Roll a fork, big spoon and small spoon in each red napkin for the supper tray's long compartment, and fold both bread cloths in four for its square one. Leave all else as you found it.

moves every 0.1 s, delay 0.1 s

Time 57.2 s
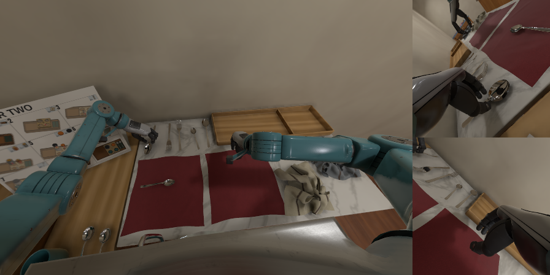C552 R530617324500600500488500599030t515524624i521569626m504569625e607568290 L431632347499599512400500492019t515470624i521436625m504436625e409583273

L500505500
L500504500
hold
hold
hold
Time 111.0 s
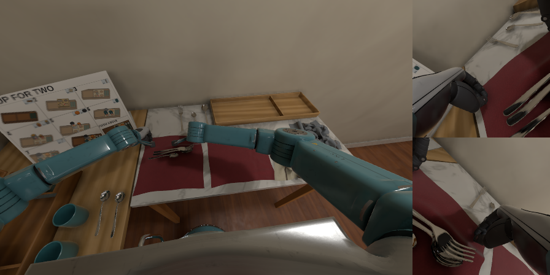C552 R485635353499600506486494599000t515542624i521554626m504553625e558577303 L431636346499600505514505401000t516455621i520446624m504445623e389574263

Rt500504500i500493498m500495500 Lt500503503i501501502m500502502
Rt500504500i500495499m500497500 Lt500499501i501504500m500505500
Rt501508497i499492497m500497498 Lt500497501i500506500m500506500
Rt501517494i498485494m500493497 Lt500496500i500507499m500505500
Rt502524490i498482492m500491495 Lt500496500i500507498m500505500
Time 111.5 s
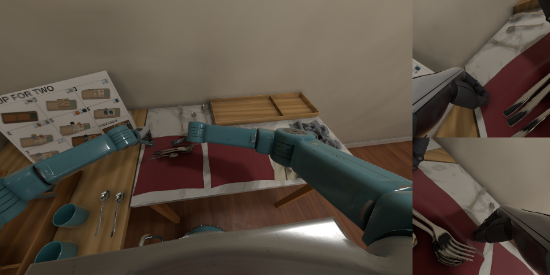C552 R485635353499600506486494599000t515543625i521550626m504549626e558577304 L431635346499600505514505401000t515458625i521447626m504448626e389573263

Rt503524491i498484493m501492496 Lt501495498i499506498m500502499
R501502500 Lt502487495i498510496m500505497
R501502500 Lt502479492i498515494m501507496
Lt503479491i498516493
hold
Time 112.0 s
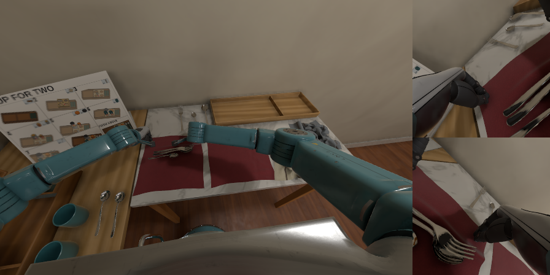C552 R485635353499600506486494599000t514544625i521550625m505548625e558577304 L431635346499600505514505401000t515455624i524450626m504451625e389573263

Lt502481492i494511495
Lt502483493
Li496510495
Li500512494
hold
